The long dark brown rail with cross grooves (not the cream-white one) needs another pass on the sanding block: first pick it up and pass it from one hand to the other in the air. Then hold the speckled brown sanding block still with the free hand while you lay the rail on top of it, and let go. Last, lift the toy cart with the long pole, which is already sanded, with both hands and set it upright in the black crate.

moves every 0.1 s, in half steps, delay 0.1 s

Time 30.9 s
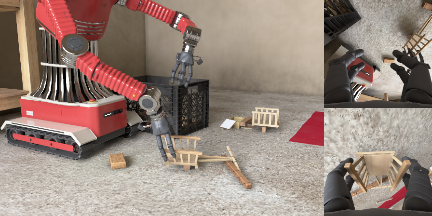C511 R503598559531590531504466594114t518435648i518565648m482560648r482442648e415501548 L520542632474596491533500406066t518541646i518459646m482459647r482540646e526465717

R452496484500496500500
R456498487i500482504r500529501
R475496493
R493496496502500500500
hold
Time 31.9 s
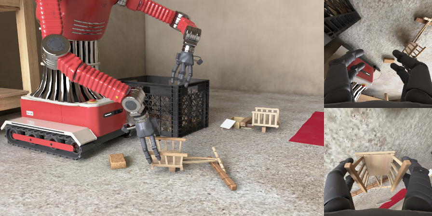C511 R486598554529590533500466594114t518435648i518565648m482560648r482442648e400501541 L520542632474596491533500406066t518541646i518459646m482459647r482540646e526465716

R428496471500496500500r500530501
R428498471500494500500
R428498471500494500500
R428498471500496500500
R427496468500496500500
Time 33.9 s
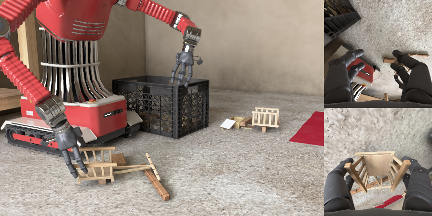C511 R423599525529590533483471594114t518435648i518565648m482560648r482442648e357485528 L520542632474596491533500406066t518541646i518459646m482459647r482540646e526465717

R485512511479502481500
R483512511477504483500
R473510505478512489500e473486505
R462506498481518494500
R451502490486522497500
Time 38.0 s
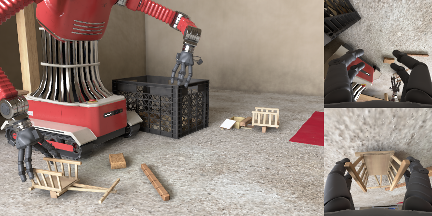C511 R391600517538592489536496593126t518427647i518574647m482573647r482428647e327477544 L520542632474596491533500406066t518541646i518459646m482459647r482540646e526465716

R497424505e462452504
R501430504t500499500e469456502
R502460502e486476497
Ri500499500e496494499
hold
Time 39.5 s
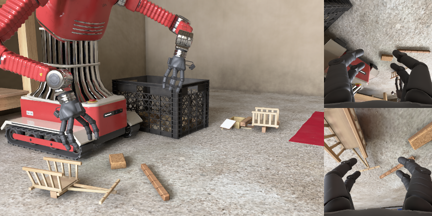C511 R430580528532594487551495586091t518445646i518552647m482552647r482448647e334494556 L508547620473596489534499406066t518541646i518459646m482459647r482540646e525471707

R624496540511532508500t500507500i500490500m500490500r500505500e622582540 L461514453
R624506542511538508500t500508500i500495500m500495500r500505500e639576547 L464512456500498498500
R622514544512542511500t500508500i500497500m500497500r500503500e645560549 L468510459503498496500
R622524544514548511500t500500501i500495500m500495500r500506500e655544549 L471510463
R616532542516550513500t500509500i500479497m500479497r500521497e658526547 L474510468
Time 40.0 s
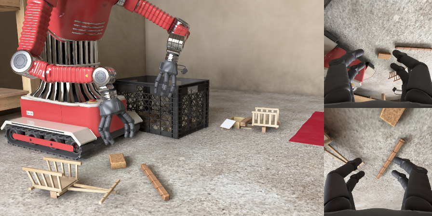C511 R461582539520597488577492564070t518456646i518542647m482542647r482458647e367514567 L499551608474596490535500406066t518541646i518459646m482459647r482540646e523476695

R606544540516550513500t500501500i500499500m500499500r500501500 L479506475
R597552536516546513500t500503499i500505500m500505500 L480504479
R559556520511530508500t500499500r500490501 L490502490
R531554508
R504536499
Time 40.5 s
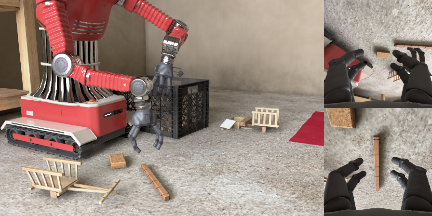C511 R484595547506600496595495531065t518459646i518540646m482540646r482461646e404516575 L495553603475596490535500406066t518541646i518459646m482459647r482540646e520478688

R500512500500500500500
R498498500
hold
hold
hold
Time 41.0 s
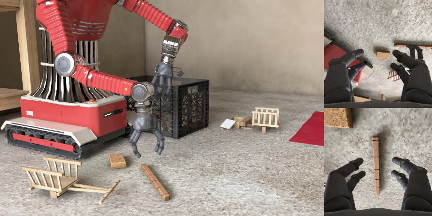C511 R484599547506600496595496531066t518459647i518541646m482541646r482460646e406515575 L495553603475596490535499406066t518541646i518459646m482459647r482540646e520478688

R498522498t500504500i500496500m500496500r500504500
R497548495t500507500i500493500m500493500r500507500
R497562495t500510500i500490500m500490500r500510500
R499556496498502498500t500511500i500489500m500489500r500511500
R501548496t500511500i500488500m500488500r500512500
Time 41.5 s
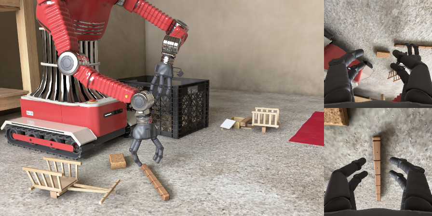C511 R484610546506600496595495531047t518469647i518532646m482532647r482469647e411513574 L495553603475596490535499406066t518541646i518459646m482459647r482540646e520478688

R500538498t500511500i500488500m500488500r500512500
R502524498t500511500i500488500m500488500r500512500
R500516500t500511500i500488500m500488500r500511500
R500506500t500504498i500494498m500494498r500506498
Rt500513494i500481492m500481492r500519492
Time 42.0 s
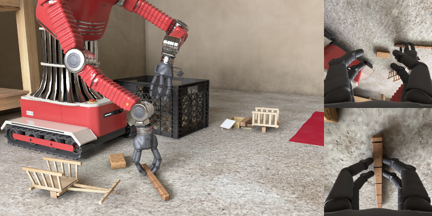C511 R484617546507600495595495530018t518483647i518517647m482518647r482483647e417511573 L495553603475596490535499406066t518541646i518459646m482459647r482540646e520478688

Rt500523489i500469483m500468483r500531483
Rt500527486i500464479m500464478r500537478
Ri500464479m500463478r500537478
Rt500526486
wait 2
R500468500500498500500 L493502492
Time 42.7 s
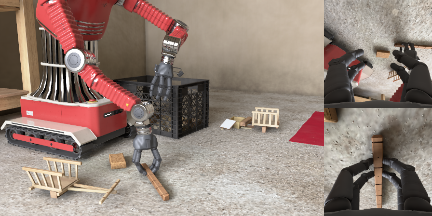C511 R484617546507600495595495530014t518485645i518516645m482516645r482485645e417511573 L495553603475596490535499406066t518541646i518459646m482459647r482540646e520478688

R496438501500496500500 L487506485
R480422510500486500500 L482508480
R463420521500476500500 L482506478500500502500
R446426532500464498500 L481508476
R433438535500448498500 L477512473
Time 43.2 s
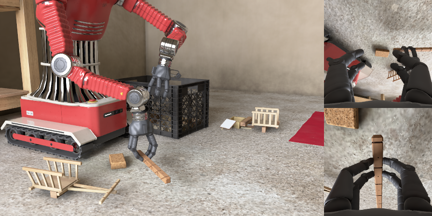C511 R479602549507600496591495542014t518485645i518516645m482516645r482485645e403516575 L491555598474596490535500406066t518541646i518459646m482459647r482540646e519480684

R422450539500436500500 L475518472
R428460534500432500500 L480522479500500498500
R435468529502432500500 L486524487503500496500
R440472524500432500500 L489524494
R446472522500432500500e441482461 L493516496
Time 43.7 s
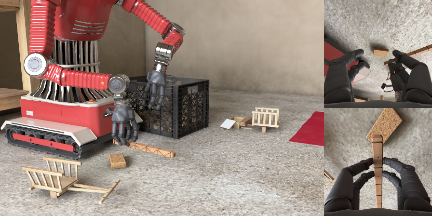C511 R460590558509600502549494587014t518485645i518516645m482516645r482485645e375515567 L486562593475596492535501406066t518541646i518459646m482459647r482540646e514484676

R453472521500432500500 L498508500
R457474522500434500500
R459472522498432500500
R459470532498434500500 L500496502
R456464544500438502500
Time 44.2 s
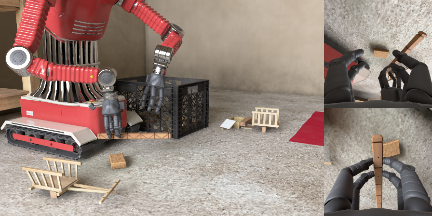C511 R449584563507600505496496600014t518485645i518516645m482516645r482485645e365510558 L486563593475596491535501406066t518541646i518459646m482459647r482540646e514485676

R456462554500448502500
R461464551500468502500
R473472541500486500500
R485482523e488500510
hold
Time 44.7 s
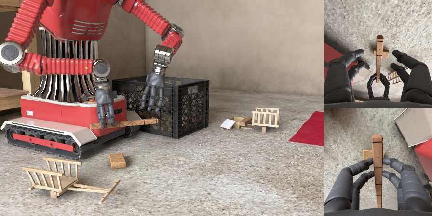C511 R440577575504600506464496593014t518485645i518516645m482516645r482485645e359506553 L486563593475596491535501406066t518541646i518459646m482459647r482540646e514485676

hold
hold
L494516499498500500500t500497500i500503500m500503500r500497500
L488536498t500493500i500507500m500507500r500493500e488512491
L484548497498498500500t500490500i500510500m500510500r500490500
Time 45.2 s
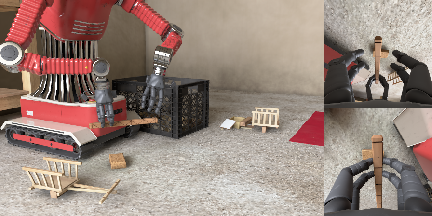C511 R440576575504600506465496594014t518485645i518516645m482516645r482485645e358506554 L485565593475596491535500406063t518539646i518460646m482460647r482539646e513485676

L487542495t500489500i500511500m500511500r500489500
L489536496t500489500i500511500m500512500r500488500
L490528498t500489500i500511500m500512500r500488500
L492520498t500489500i500511500m500512500r500489500
L496512499t500489500i500511500m500512500r500489500
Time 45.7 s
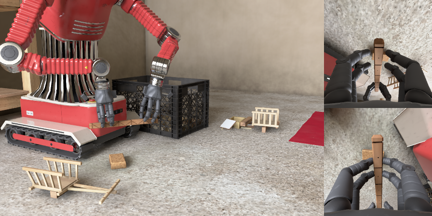C511 R440576575504600506465496594014t518485645i518516645m482516645r482485645e358506554 L482576592475596490536500407027t518521646i518478646m482478647r482521646e508490673

L498504500t500498500i500504499m500505499r500496499
Lt500489496i500516494m500517493r500483493
Lt500480490i500529486m500530484r500470485
Lt500473485i500536479m500538477r500462477
Lt500474486r500463478
hold
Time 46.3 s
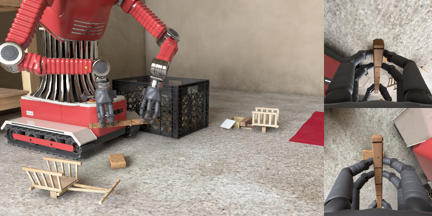C511 R440576575504600506465496593014t518485645i518516645m482516645r482485645e358506554 L482577592475596490536499407015t518515645i518484645m482484645r482515645e508490673

Lr500464479
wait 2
R500498500t500513494i500480491m500479491r500520491
Rt500499500i500499500m500499500r500501500
Ri500501500m500501500r500499500
R500496500
Rt500500499
Ri500500499m500500499r500500499
Rt500496500i500504500m500504500r500495500
Rt500490500i500510500m500510500r500489500
Rt500486501i500514501m500513501r500486501
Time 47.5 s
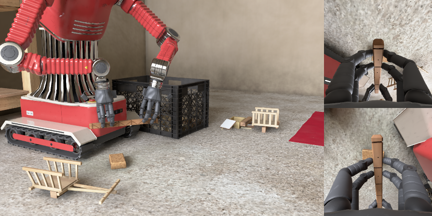C511 R440576575504600506465496594023t518480645i518520645m482520646r482481646e358506554 L482577592475596490536499407014t519515645i518484645m482484645r482515645e508490673

Rt500487501i500514501m500513501r500486501
Rt500488501i500512501m500512501r500488501
Rt500489500i500511500m500512500r500488500
Rt500489500i500511500m500512500r500488500
Rt500489500i500512500m500512500r500488500
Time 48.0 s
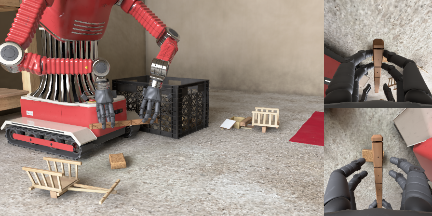C511 R440576575504600506465496594058t518462646i518537647m482537647r482463647e358506554 L482577592475596490536499407014t519515645i518484645m482484645r482515645e508490673

Rt500489500i500512500m500512500r500488500
Rt500492500i500509500m500509500r500491500
Rt500495500i500506500
hold
hold
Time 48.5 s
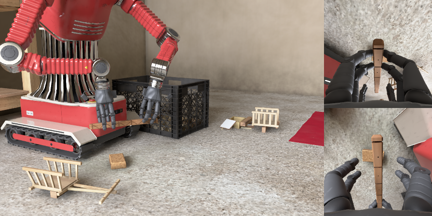C511 R440576575504600506465496594090t518447646i518553647m482553647r482447647e358506554 L482577592475596490536499407014t519515645i518484645m482484645r482515645e508490673

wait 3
R500496500
hold
R498480500
R496454497
R499440494500512500500 L497502504500496500500
R506444493502534502500 L492514511500490500500
R509464494505552503500 L488522520500480500500
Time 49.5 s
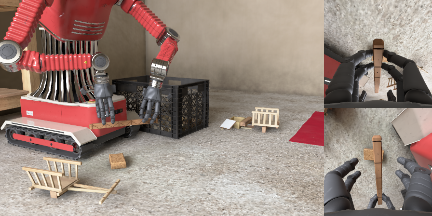C511 R440568574505600506471496595090t518447646i518553647m482553647r482447647e357505553 L482578592476596490538500407014t519515645i518484645m482484645r482515645e507491674

R512480492505562503500 L485522525498470502500
R510494492505566503500e502524551 L479518530498462502500
R512500492504568503500 L476522536500458502500
R511506494503568505500 L472524535502456502500
R513508495503568505500 L468526534502454502500
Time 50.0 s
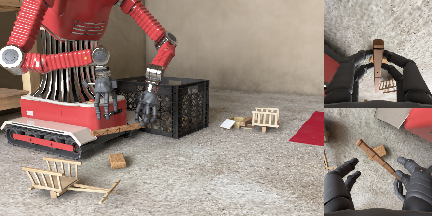C511 R442565573505600508521491597090t518447646i518553647m482553647r482447647e357510562 L477584598478596483561499420014t519515645i518484645m482484645r482515645e505496683

R511516496505568505500 L465526532500454502500
R511522496504566503500 L463528529500454502500
R511530494503566505500e515518564 L460530524501454504500
R511542496503568505500e520516570 L456534524503454505500
R511556496503566505500e523514566 L457536520502458502500
